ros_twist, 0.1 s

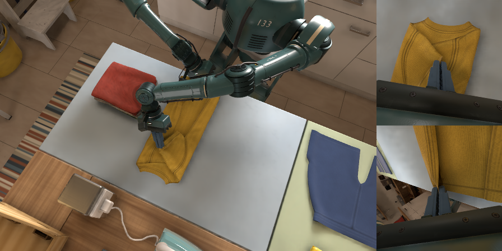R 275 12 30, -20 68 -71, 20 -68 -71, 2. L 605 16 37, 33 51 -79, 34 -85 -40, 2. Base. Camera 780 275 978, -30 -23 -93, -65 76 2

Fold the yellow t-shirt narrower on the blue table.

right_twist: {linear: {x: 0.005, y: -0.026, z: -0.002}, angular: {x: -0.03, y: 0.00, z: 0.00}}
right_gripper: {position: 0.000}
left_twist: {linear: {x: 0.007, y: -0.020, z: -0.007}, angular: {x: -0.04, y: -0.04, z: 0.01}}
left_gripper: {position: 0.000}
cmd_vel: {linear: {x: 0.000, y: 0.000}, angular: {z: 0.00}}
